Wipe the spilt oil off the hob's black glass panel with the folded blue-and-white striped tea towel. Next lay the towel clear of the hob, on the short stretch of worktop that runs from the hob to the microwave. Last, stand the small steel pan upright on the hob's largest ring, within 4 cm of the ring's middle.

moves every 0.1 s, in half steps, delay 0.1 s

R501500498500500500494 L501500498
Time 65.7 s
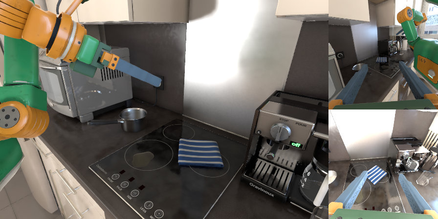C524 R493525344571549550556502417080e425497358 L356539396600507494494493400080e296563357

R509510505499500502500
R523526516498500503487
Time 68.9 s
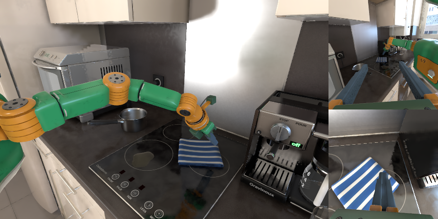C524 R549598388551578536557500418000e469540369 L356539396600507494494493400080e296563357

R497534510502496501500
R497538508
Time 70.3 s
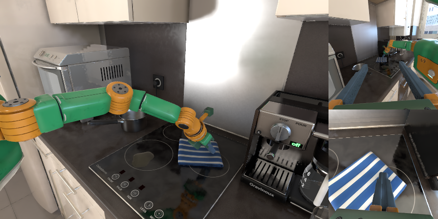C524 R549609390551578537558500419000e470546367 L356539396600507494494493400080e296563357

R473506466498508503500
R463506456498510503500
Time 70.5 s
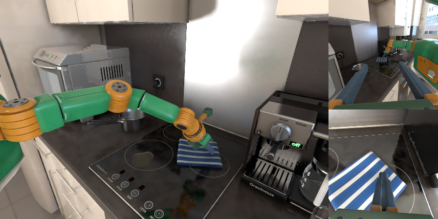C524 R547609388552577536557500418000e469545368 L356539396600507494494493400080e296563357

R460506451498512503500
R458506447496512505500
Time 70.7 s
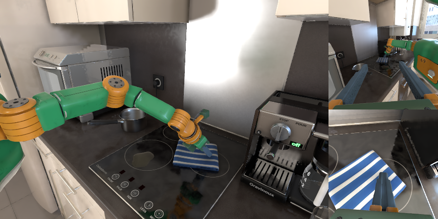C524 R543609384553578534554500416000e467543371 L356539396600507494494493400080e296563357

R458506449497512508500
R458506449498512506500e484480510
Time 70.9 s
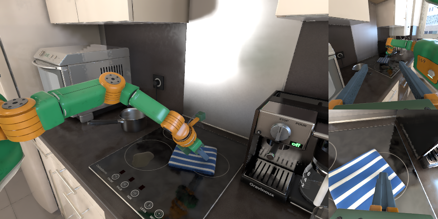C524 R539609379554578531550500413000e464541373 L356539396600507493494493400080e296563357

R460506451496514505500
R460506451496514505500
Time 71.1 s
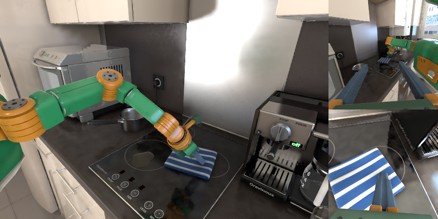C524 R535609374555578529546501411000e462539375 L356539396600507493494493400080e296563357

R460506451495514506500
R461504452498514506500
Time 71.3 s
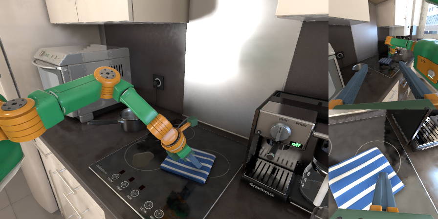C524 R531609369556579526541501409000e460538376 L356539396600507494494493400080e296563357

R460504451498516506500
R460504451498516506500
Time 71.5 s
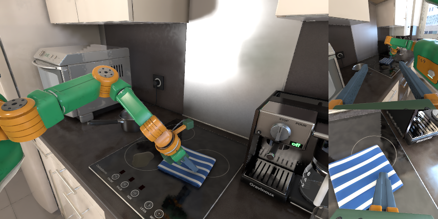C524 R527609365556580523537501407000e459537377 L356539396600507494494493400080e296563357

R460504451498516506500
R463504453496514505500
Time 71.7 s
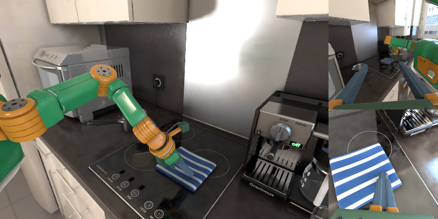C524 R523609360556580519531501405000e457536378 L356539396600507494494493400080e296563357

R468504460496512505500
R481502472498510503500
